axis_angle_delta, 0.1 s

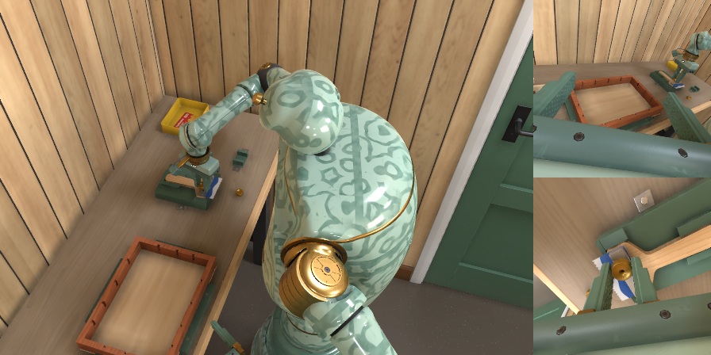R 352 -287 927, 0 0 -100, 88 -48 0, 24. L 272 298 1129, 67 -72 -15, -73 -68 3, 110. Base. Camera 102 727 2138, 4 -66 -75, -100 -6 1

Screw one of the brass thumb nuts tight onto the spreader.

right position: 0.0 0.0 -0.6; gripper: 0.0
left position: 0.0 0.0 0.0
base: 0.0 0.0 0.0
